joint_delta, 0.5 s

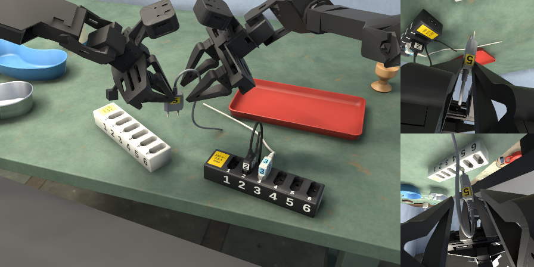R joints 38 39 67 53 73 -112, 394 -6 943, -38 68 -63, -76 -61 -20, 38. L joints 60 19 98 -32 28 30, 373 20 938, 52 -41 -75, 76 62 19, 13. Camera -147 -268 1322, 71 32 -62, 39 -92 -2

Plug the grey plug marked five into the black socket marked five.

R514510500504482502500 L500500500500500500490
